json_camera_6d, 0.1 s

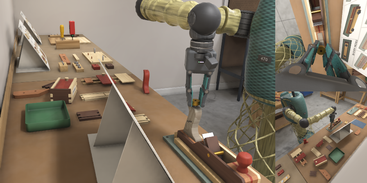R 174 20 826, -3 94 33, -100 -6 7, 23. Base. Camera 1324, 3 -94 -34
{"arm": {"position": [0.174, 0.020, 0.826], "rotation": [-0.087, 0.331, -0.939, -0.996, -0.059, 0.072], "gripper": 0.023}, "base": [0.000, 0.000, 0.000]}

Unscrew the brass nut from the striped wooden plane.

{"arm": {"position": [0.173, 0.020, 0.826], "rotation": [0.105, 0.337, -0.936, -0.994, 0.007, -0.110], "gripper": 0.013}, "base": [0.000, 0.000, 0.000]}
